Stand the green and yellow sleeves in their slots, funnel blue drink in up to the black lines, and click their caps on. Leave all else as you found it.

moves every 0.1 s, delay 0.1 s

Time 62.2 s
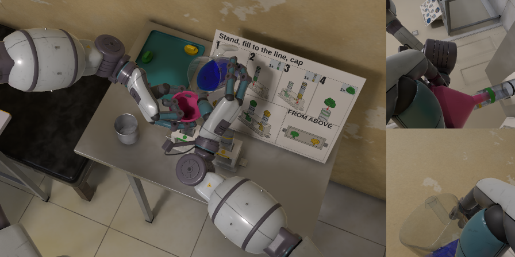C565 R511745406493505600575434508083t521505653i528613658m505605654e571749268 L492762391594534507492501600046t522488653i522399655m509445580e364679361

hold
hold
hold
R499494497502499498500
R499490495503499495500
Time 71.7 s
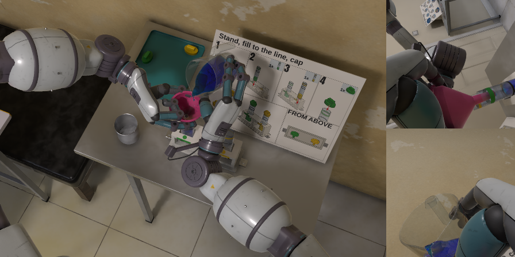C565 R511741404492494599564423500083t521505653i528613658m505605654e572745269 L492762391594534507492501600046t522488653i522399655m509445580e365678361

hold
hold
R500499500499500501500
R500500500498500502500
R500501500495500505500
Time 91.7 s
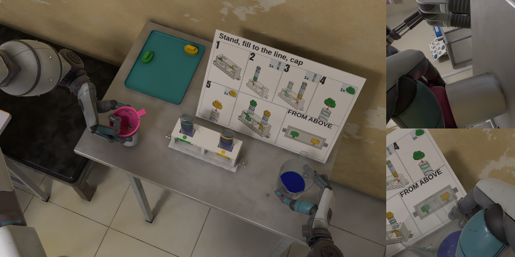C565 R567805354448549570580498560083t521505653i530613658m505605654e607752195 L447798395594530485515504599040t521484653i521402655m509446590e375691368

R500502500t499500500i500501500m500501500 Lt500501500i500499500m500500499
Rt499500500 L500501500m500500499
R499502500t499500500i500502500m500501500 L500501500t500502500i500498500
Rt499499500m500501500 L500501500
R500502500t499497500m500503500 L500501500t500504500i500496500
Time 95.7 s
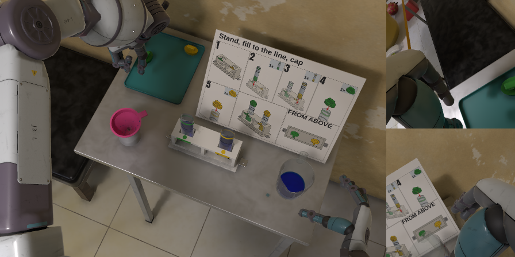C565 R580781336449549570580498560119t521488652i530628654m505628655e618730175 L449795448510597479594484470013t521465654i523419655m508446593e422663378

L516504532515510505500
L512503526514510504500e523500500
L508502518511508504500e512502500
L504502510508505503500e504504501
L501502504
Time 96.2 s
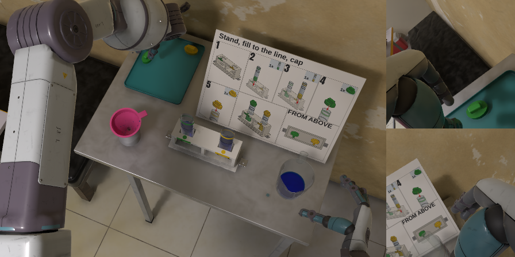C565 R581781336449549570580498560119t521488652i530628654m505628655e618730175 L455797461500600497589499454013t521465654i523419655m508446593e432664378

hold
hold
L500501500
L500502501
L501506507501501500500
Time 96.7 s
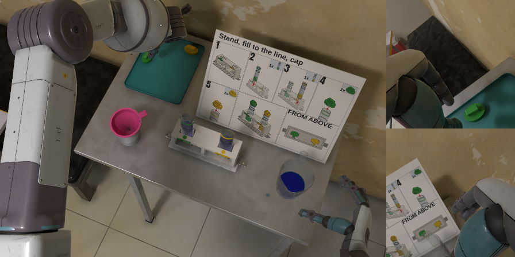C565 R581781336449549570580498560119t521488652i530628654m505628655e618730175 L455797461500600499588500453013t521465654i523419655m508446593e432665378

L502511512
L502515513
L501518511
L501518507500501499500
L501516502t500497500i500502500
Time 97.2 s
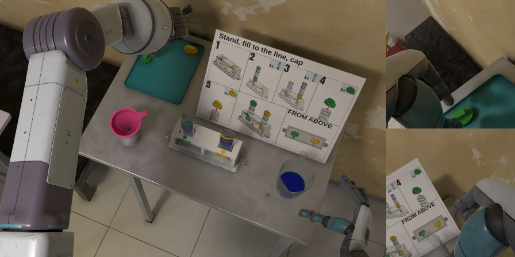C565 R581781336449549570580498560119t521488652i530628654m505628655e618730175 L456804467499600500588500452013t521465654i523419655m508446593e436672380

L500514500t500494500i501505500
L499512500t500494500
L500507500t500494500i501505500
Lt500495500i500505500
Lt500495500i500505500
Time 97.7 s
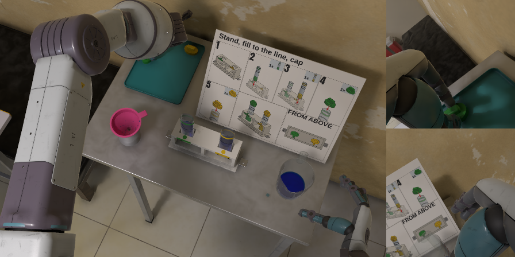C565 R580781336449549570580498560119t521488652i530628654m505628655e618730175 L456810467500600500588500452003t521458654i524424655m508446593e438677380

L500502499500500500500t500495500i501506500
Lt500497499i500503499
L500503500t500492497i501508497m500500498
Lt501487495i502513495m500501496
Lt502485495i503515495
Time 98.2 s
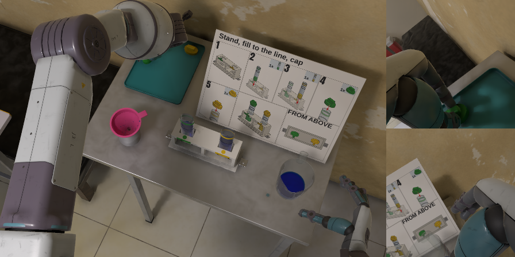C565 R581781336449549570580498560119t521488652i530628654m505628655e618730175 L456810467500600500588500452000t521456653i524427655m508446592e438677380

L500500500m500500496
L500491499499501500500m500500496
L501482499498502499500t501487496m500500496
L502480498495506498500m500500496
L501484495491510497500
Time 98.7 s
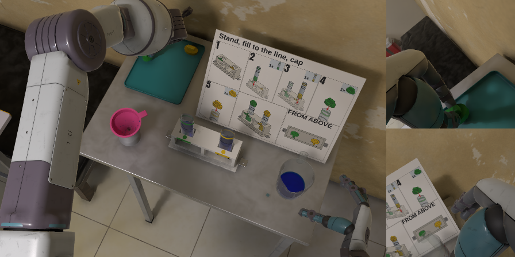C565 R581781336448549570580498560119t521488652i530628654m505628655e618730175 L457804467501600497585497448000t522454653i525426655m509446585e435673380

L501489494489512496500m500500496
L503490495488513495500
L504489493489515496500m500499497
L505487490490515497500
L506484486490516497500
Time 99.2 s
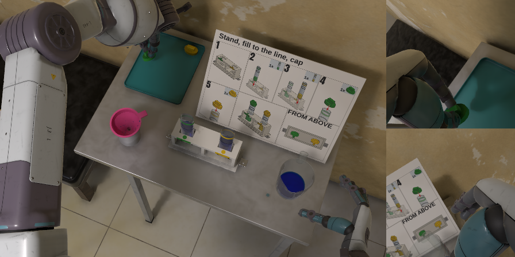C565 R580781336448549570580498560119t521488652i530628654m505628655e618730175 L458799462504597477571481432000t522454653i525426655m509445580e426670379

L507483483491516498500m500499499
L508480481493517499500
L510479478494517499500
L511477474496517500500
L513476470497518501500e480481492
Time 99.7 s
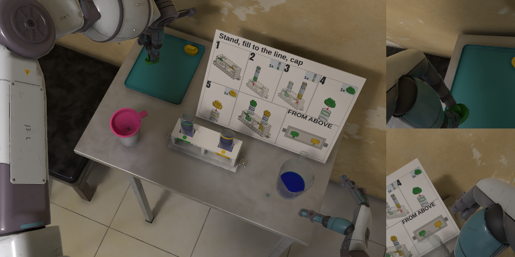C565 R581781336448549570580498560119t521488652i530628654m505628655e618730175 L462788451497593464546470417000t522454653i525426655m509444579e416662377

L515475467499519501500e483478491
L517475465500518502500e487476490
L519475462502517503500
L521476461504517503500
L522479458505517503500
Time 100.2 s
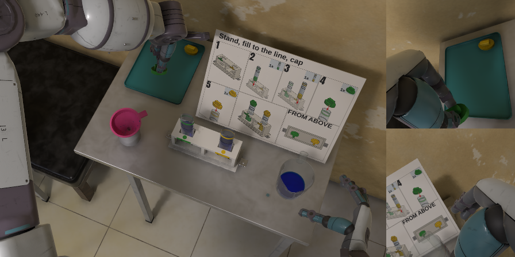C565 R580781336448549570580498560119t521488652i530628654m505628655e618730175 L472773431480594472513474404000t522454653i525426655m509444579e408646370

L522480457505517503500
L524481456506517503500
L525484455507516503500t502488496
L526488454508515503500e512485494
L526492454508515503500e506498500
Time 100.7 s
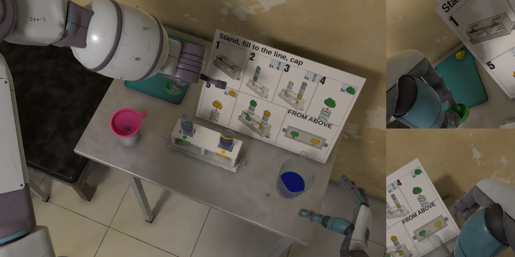C565 R580781336448549570580498560119t521488652i530628654m505628655e618730175 L484764410469595491486486402000t522454653i525426655m509444579e411635366

L525496457509514502500e509503503
L522499462508513502500e508510507
L516501471506510502500e508511507
L510502482504506501500
L505502492502503500500
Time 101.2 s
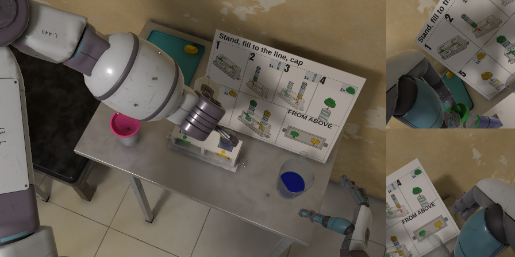C565 R580781336449549570580498560119t521488652i530628654m505628655e618730175 L495762391466593513464499407000t522454653i525426655m509444579e416636367

L501501498500501500500
L499501500
hold
hold
hold
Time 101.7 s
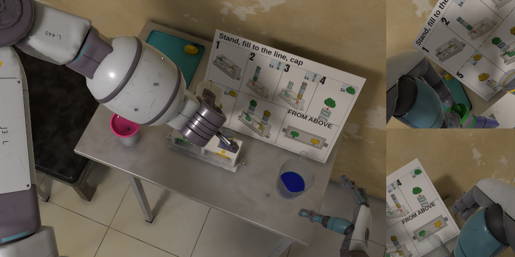C565 R580781336449549570580498560119t521488652i530628654m505628655e618730175 L496763390466593514463500407000t522454653i525426655m509444579e417636367

L499503499502502499500
L497505498504503499500
L497506498504504498500
L498505498504503498500
L498505499502502499500
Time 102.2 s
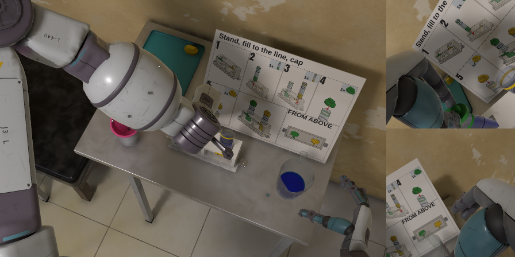C565 R580781336449549570580498560119t521488652i530628654m505628655e618730175 L495765389469593521458506409000t522454653i525426655m509444579e416638368

L499505500
L497504502
L494503503
L493501503500500499500
L493501502499500497500t503488496i502516494
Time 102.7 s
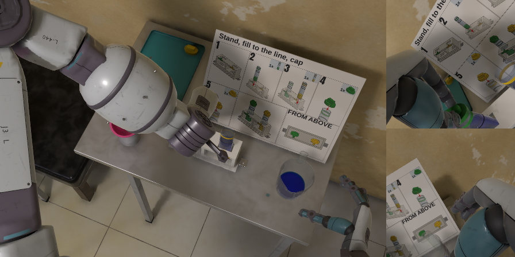C565 R581781336448549570580498560119t521488652i530628654m505628655e618730175 L494767390469593521458507410000t522454653i525426655m509444579e415640369

L493501503497500493500
L492501504495500488500
L491501504494500485500
L491502503493500484500
L493504503493500485500
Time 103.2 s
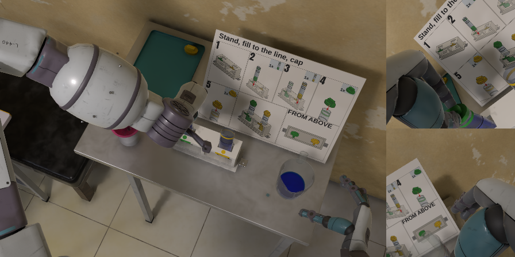C565 R581781336448549570580498560119t521488652i530628654m505628655e618730175 L490768391487598514459507409000t523455653i525427655m509444579e396647367

L495505502494500486500
L499506500497500491500
L504507499
L505507499
L502508499t500486496i502515495
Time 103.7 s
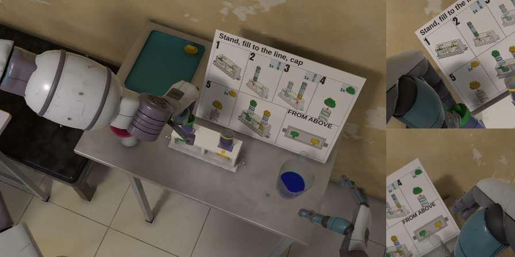C565 R580781336449549570580498560119t521488652i530628654m505628655e618730175 L490770391504600507460508409000t523455653i525427655m509444579e378659364

L499508500
L498509501
hold
hold
hold
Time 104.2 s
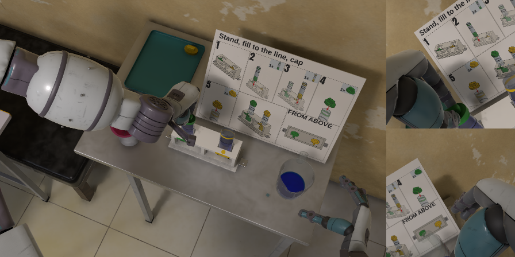C565 R580781335449549570580498560119t521488652i530628654m505628655e618730175 L491770391504600508460509409000t522453653i524426655m509444579e379659365

L499507501t501490497i502514496m500500501
L499505501t500499499i500506498m500499504
L499504501t500508500i499496499m500503508
L499502500t500512501i499493500m500504509
L499500500t500512501i499492500m500501509
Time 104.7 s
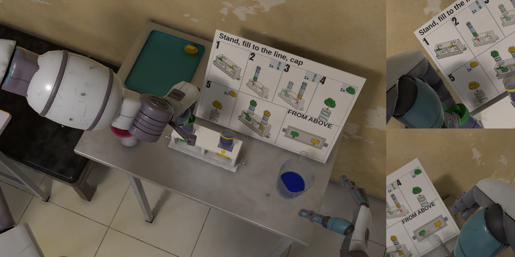C565 R580781336449549570580498560119t521488652i530628654m505628655e618730175 L491770391504600507460508409002t521458652i524423655m509447587e378659365

L499497500t500512501
L499489501499499500500t500509501m500499502
L498481505498498500500t500503501i500501500m500499501
L496484521496496501500t500498500i500501500
L494493538494493502500t500496500e505490499
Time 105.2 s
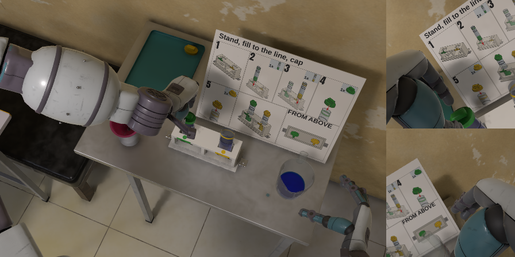C565 R580781336449549570580498560119t521488652i530628654m505628655e618729175 L489764395503600504463505407016t521469654i523419655m509446592e376656363

L495505547493493502500
L496513550495495501500
L497517549497497501500
L498518548498498501500
L499519547498499500500
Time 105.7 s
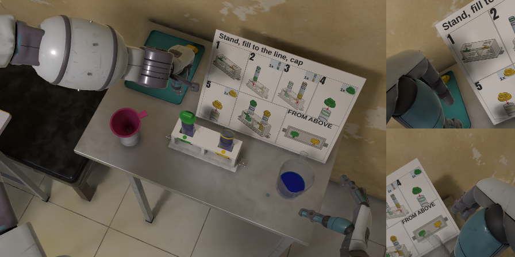C565 R580781336449549570580498560119t521488652i530628654m505628655e618730175 L487771420500600495471495404013t521466654i523419655m509445592e386653366

L499520547499499500500
L499522547
L500522547
L501522546501501500500
L501522546
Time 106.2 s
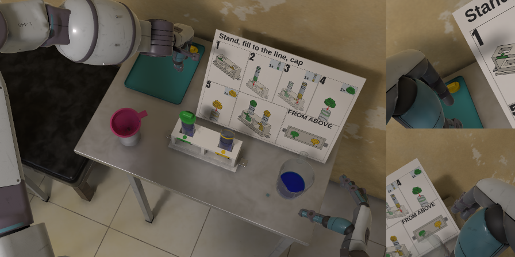C565 R580781336449549570580498560119t521488652i530628654m505628655e618730175 L486781443500600493472493404013t521466654i523419655m509445592e398656371

L501522546502502500500
L502522545503503499500e525524511
L501522543504505499500e522528509
L500522539504506500500e518529508
L501514530504506499500
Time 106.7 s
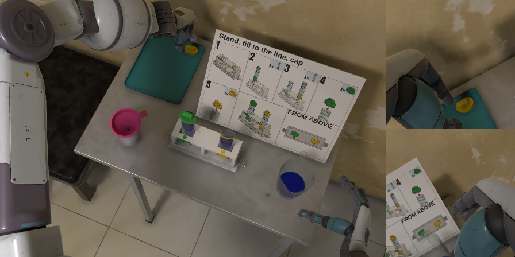C565 R581781336449549570580498560119t521488652i530628654m505628655e618730175 L487793469499600496464496407013t521466654i523419655m509445592e416670378

L500512519504504499500
L499507509503502500500
hold
hold
hold
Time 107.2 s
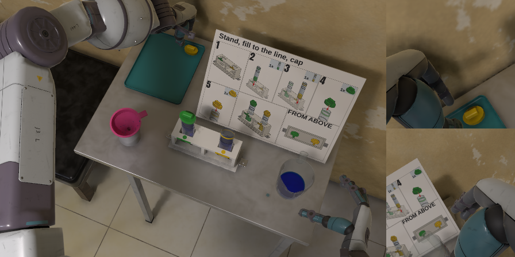C565 R581781336449549570580498560119t521488652i530628654m505628655e618730175 L487796475499600500461499408013t521466654i523419655m509445592e418674379

L505508500
L510515499500501499500
L511519498
L509519499
L505518500
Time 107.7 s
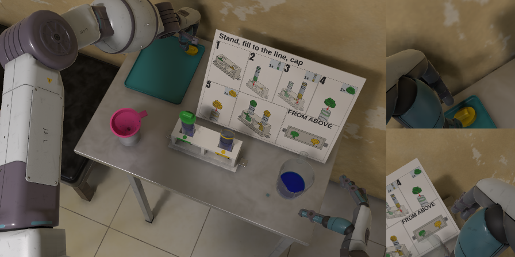C565 R581781336449549570580498560119t521488652i530628654m505628655e618730175 L491803474500600500460500409013t521466654i523419655m509445593e424678380

L501517500t500498500i500501500
L500515500t500495500i501505500
L500512500t500495500
L499508500t500494500i501505500
Lt500495500i500505500
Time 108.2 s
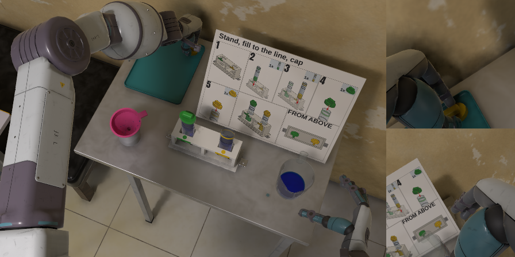C565 R581781336449549570580498560119t521488652i530628654m505628655e618730175 L492810474500600500460500408005t522460654i524424655m509445593e427683381

Lt500495500i500504500
Lt500495500i500499500
Lt500499500i500501500
Lt500495498i501506498m500500499
Lt501490496i502512497m500501496
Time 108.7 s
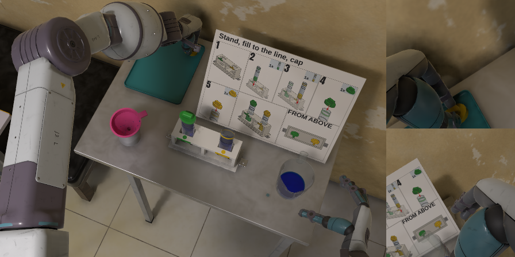C565 R580781336449549570580498560119t521488652i530628654m505628655e618730175 L492810474500600500460500408000t522456654i524426655m509445593e427683381

Lt501486495i502515495
R500500500 L500499500m500500496
L500491499500500500500m500500496
L499480498501500498500m500500496
L498471493502501493500m500500496e474481497
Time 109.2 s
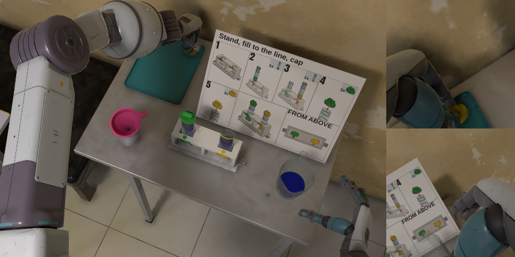C565 R581781336449549570580498560119t521488652i530628654m505628655e618730175 L492808474501600500460501408000t522455653i524426655m509446586e427681381

L497470487502502488500e454489495
L496470481503503485500m500500496e436501492
L495471478503503484500e428512488
L495470471503502485500m500499497e426519483
L496467464503502487500
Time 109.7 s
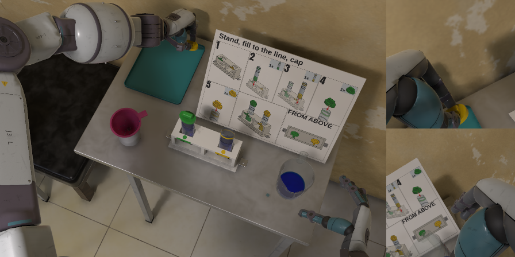C565 R580781336448549570580498560119t521488652i530628654m505628655e618730175 L491791465523597506458515410000t522455653i524426655m509446581e400678377

L498466459503502491500
L498470456503501495500
L500474453502500499500
L501477453501500502500
L504479452501500505500
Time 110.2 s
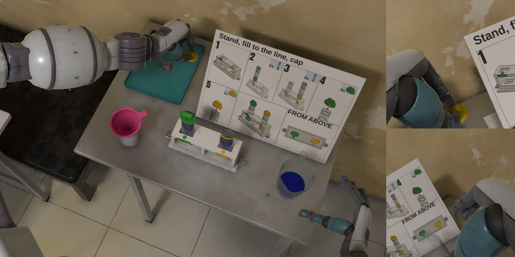C565 R580781336448549570580498560119t521488652i530628654m505628655e618730175 L491774440532594512459525412000t522455653i524426655m509445580e367686363

L505481450501499507500
L508483449500498510500
L511485449500498512500e507495503
L515488450500498514500
L519491450500497516500
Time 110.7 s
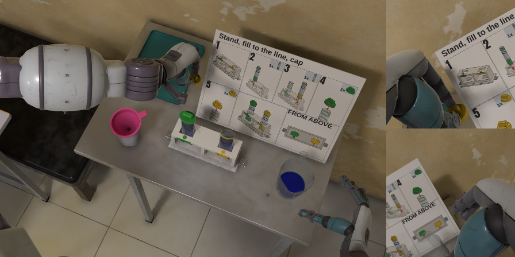C565 R580781336449549570580498560119t521488652i530628654m505628655e618730175 L494765416518597515459521411000t522455653i524426655m509445580e364686361

L524492452500497518500
L528494453500497519500
L532497457499497520500e580463526
L535500462499496519500e588467521
L537504466499496517500e591471515
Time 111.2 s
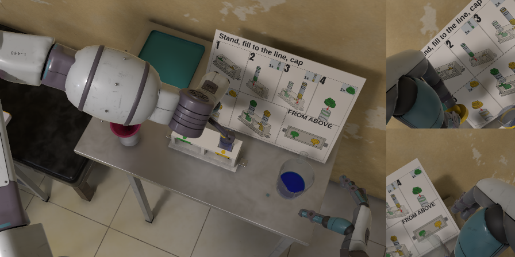C565 R580781336449549570580498560119t521488652i530628654m505628655e618730175 L509762390484598515460507408000t522455653i524426655m509445580e401667375

L539505469500497516500e589477508
L533505473500498513500e573486503
L523504480500499508500
L511502488
L502501495499500501500
